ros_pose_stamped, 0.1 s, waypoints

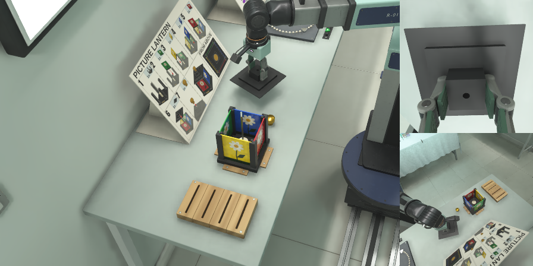R 327 -504 93, 0 0 -100, -39 -92 0, 39. Camera 1430 -112 1186, -56 -33 -76, -39 92 -11
pose: {position: {x: 0.3266, y: -0.5041, z: 0.0934}, orientation: {x: -0.980, y: 0.197, z: -0.001, w: 0.002}}
gripper: {position: 0.0389}

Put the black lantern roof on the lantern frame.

pose: {position: {x: 0.3901, y: -0.4935, z: 0.1799}, orientation: {x: -0.987, y: 0.159, z: -0.001, w: 0.002}}
gripper: {position: 0.0277}
